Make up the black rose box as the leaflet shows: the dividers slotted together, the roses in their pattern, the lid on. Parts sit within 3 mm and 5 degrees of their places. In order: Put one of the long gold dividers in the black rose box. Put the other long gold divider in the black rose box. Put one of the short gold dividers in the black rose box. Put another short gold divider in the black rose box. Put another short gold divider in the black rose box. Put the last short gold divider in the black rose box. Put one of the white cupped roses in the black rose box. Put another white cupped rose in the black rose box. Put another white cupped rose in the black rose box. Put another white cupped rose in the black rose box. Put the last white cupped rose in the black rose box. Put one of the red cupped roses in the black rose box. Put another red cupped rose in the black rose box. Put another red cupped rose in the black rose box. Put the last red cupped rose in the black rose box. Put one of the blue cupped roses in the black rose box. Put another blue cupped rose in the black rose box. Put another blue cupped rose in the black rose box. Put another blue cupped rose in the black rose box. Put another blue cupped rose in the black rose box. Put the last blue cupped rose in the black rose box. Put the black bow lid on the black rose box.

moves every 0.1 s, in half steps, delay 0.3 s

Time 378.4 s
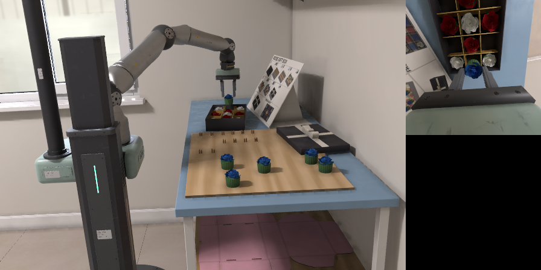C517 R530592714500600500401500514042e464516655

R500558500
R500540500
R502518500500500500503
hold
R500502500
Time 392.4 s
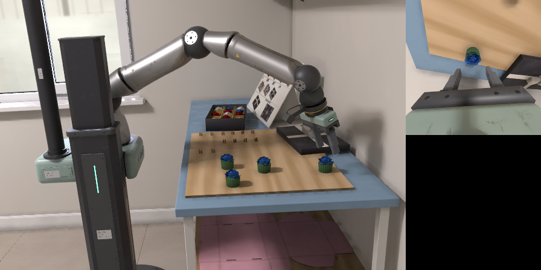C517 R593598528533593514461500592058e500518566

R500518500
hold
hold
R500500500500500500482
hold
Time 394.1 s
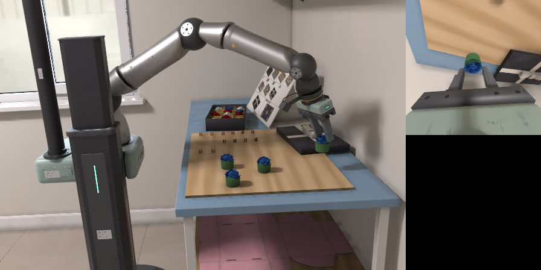C517 R590589534533593514461500592043e497511569

R450498614
R450500614
R450500614
R450500614
R450500614
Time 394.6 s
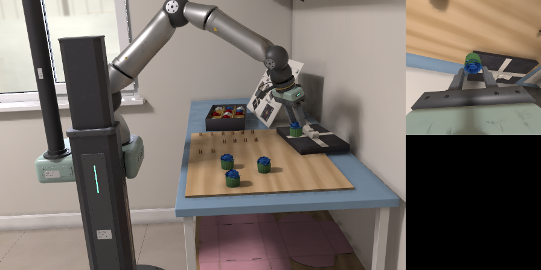C517 R577587565534593514461500592043e484494589

R450502614
R450502616500502500500
R450502614
R450500614
R450502614e455492551
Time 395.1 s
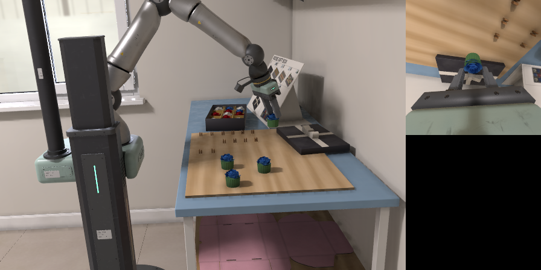C517 R563587597533593514462500592043e470484603

R450502616e455496551
R450504614500500502500e459500549
R452504612e459502549
R450504616
R450504614
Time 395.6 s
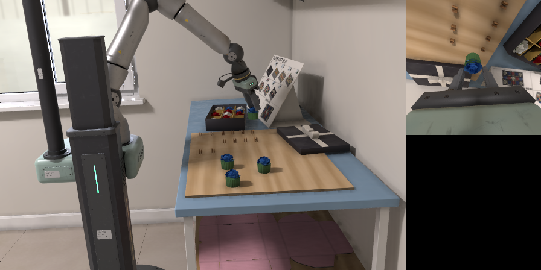C517 R549588629534593513462501593043e457480616

R450506614
R452506614
R450504616
R450504614
R450506614
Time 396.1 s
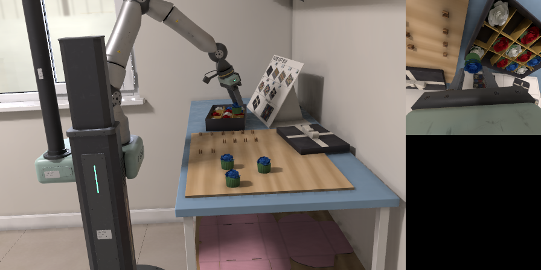C517 R536589660533594513462500593043e446482630

R452508614e458534557
R454508608e460536555
R462506589
R473504563
R484502534502500500500
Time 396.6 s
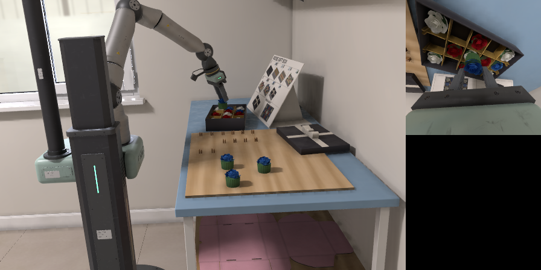C517 R522591692533594513462500593043e435490645

R493500513
hold
hold
hold
R502522500
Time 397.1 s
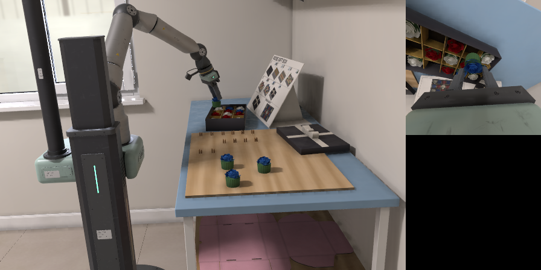C517 R517591703533593514463500593043e430495652

R502548502
R502564502
R500562500
R500542498
R500518498500500500503
R500506500
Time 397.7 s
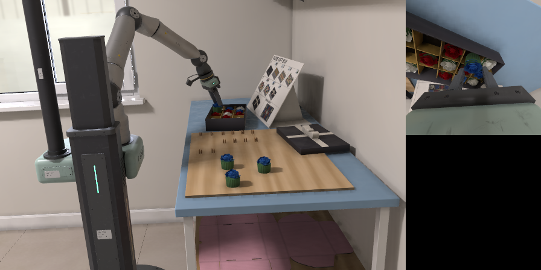C517 R517600704533593514462500593043e432498655

hold
hold
hold
hold
hold
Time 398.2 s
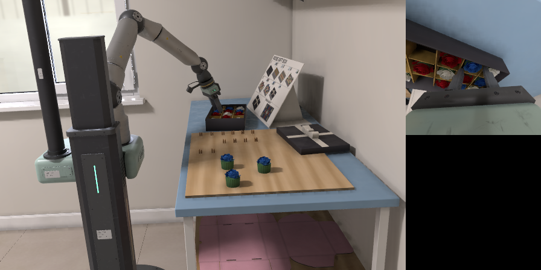C517 R517606704533593514462500593046e434501657

R500474498
R501448492
R507442457498504502500
R515454416496508504504
R522472387499510506500
R521490377499510508500
R522500375497510508500e523468453
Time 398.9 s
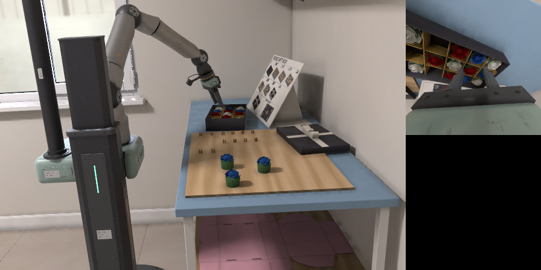C517 R518596697532594512464500593046e432496652

R520502375497510508503e523474457
R520502373497510508500
R522502373497510506500
R522502373497510506500
R520502375497510508500
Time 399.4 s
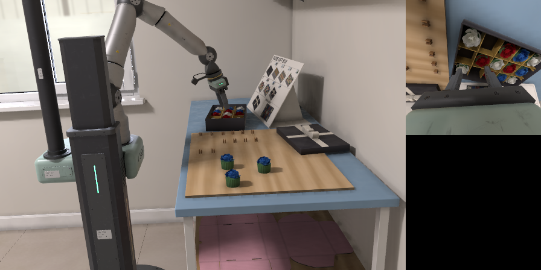C517 R524594663527596508473499596053e438485638

R520504375497510508500
R522504375499510508503
R522504373499512508500
R522502375497510508500
R520504375497510508500
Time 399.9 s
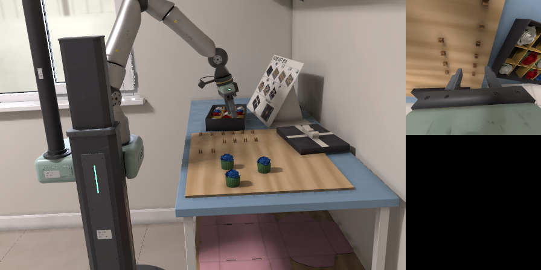C517 R530595629520598504482500598053e447480625

R520506375499510508500e547512471
R520506375499510506500
R522504375499510506500
R522504375499512508500
R523506377499510508503
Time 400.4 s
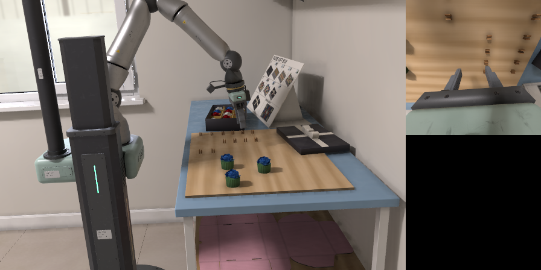C517 R536596594513599501492500600056e459481615

R521508377499510508500
R520508375501510508500
R521508377501510506500
R519506383499510506500
R515506404499508506500e546540457
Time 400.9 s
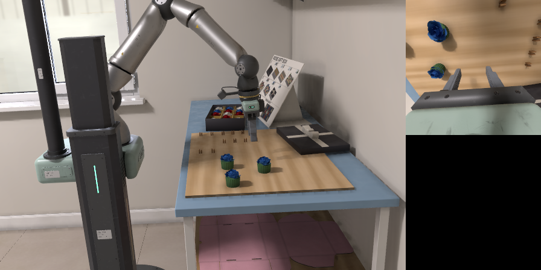C517 R542598559505600500502500600059e475487603

R512506428500506504500e535532468
R506502461e518518480
R503500488e503504494
R502500500
hold
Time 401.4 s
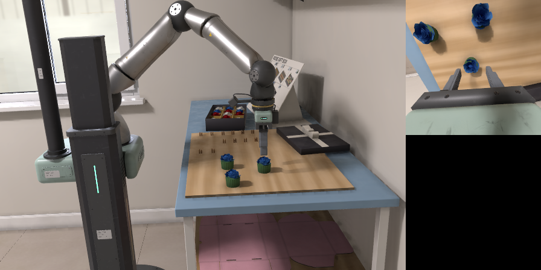C517 R546599533500600500509500600059e488497589

hold
hold
R500514500
R500530500
R500534498
R500528498
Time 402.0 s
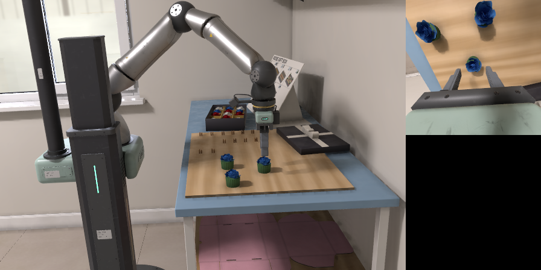C517 R546599533500600500509500600059e489498588

R500518500
hold
hold
R500498500500500500482
hold
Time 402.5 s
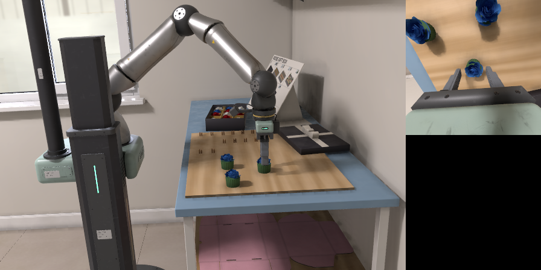C517 R546606533500600500509500600059e491501587

hold
hold
hold
hold
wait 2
R500474500
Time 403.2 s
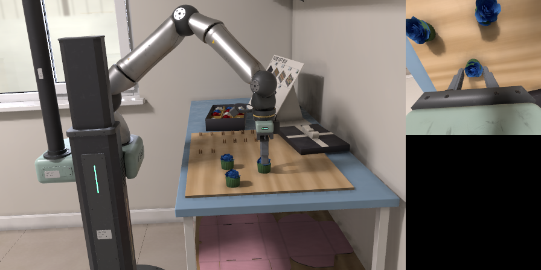C517 R546606533500600500509500600043e491501587

R500446504
R498422522
R497414547
R493440583
R492476614500502500500
R494496629
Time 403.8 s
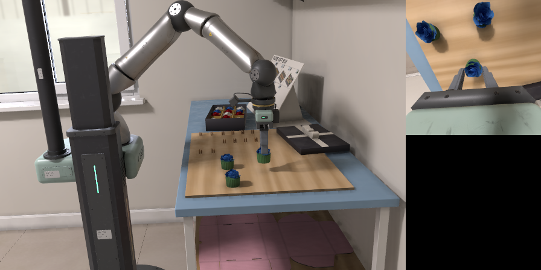C517 R546596535500600500509500600043e487496589

R492498628500502502500e463486566
R492500628
R494500629
R492500628500502500500
R492502628
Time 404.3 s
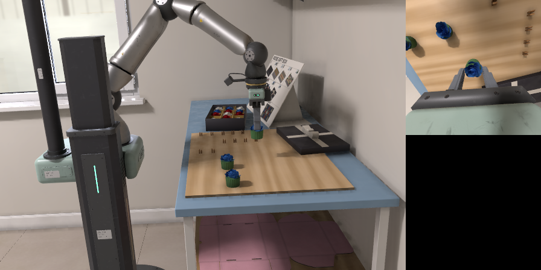C517 R544588564500600500511500599043e475488605

R492504630
R492504628
R492504628e474512553
R492504630500502500500
R494506629
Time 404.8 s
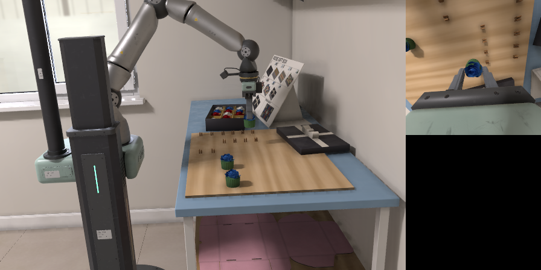C517 R542588600500600500512500599043e465486620

R492506628
R492508628
R492508628502502500500
R494510625
R493510619
